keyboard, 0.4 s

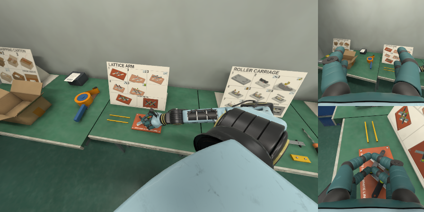R -85 564 334, -78 57 24, 29 0 96, 0, tips 19 -5 130, 19 8 130, -19 7 130, -19 -6 130. L -496 88 -54, -9 7 99, 100 1 9, 112, tips 19 66 131, 19 -66 131, -19 -66 131, -19 66 131. Base. Head -38 51. Camera 628, 0 78 63, 100 0 0

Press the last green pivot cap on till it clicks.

R> d10 r25 s2 L> w1
